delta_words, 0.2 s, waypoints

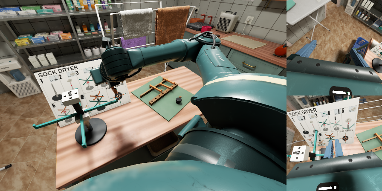R -150 272 389, -42 65 64, 83 -1 56, 8. L -560 227 -138, -62 63 45, 59 1 81, 110. Base. Head -43 44. Camera 554, 0 69 72, 100 0 0

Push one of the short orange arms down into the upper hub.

R left 33 up 18 near 38 cw 2 close 8 L right 0 tipaway 0 B500500500
